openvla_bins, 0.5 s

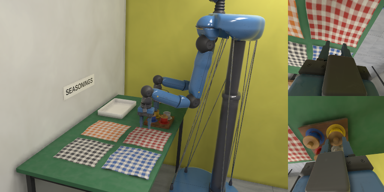R 94 94 2028, -4 95 31, 29 -29 91, 40. L 8 185 1645, -5 95 32, 95 13 -27, 40. Base. Camera 1614, 4 -95 -31

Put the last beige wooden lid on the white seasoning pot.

131 104 134 128 128 128 109 128 128 128 128 128 128 109 128 128 128
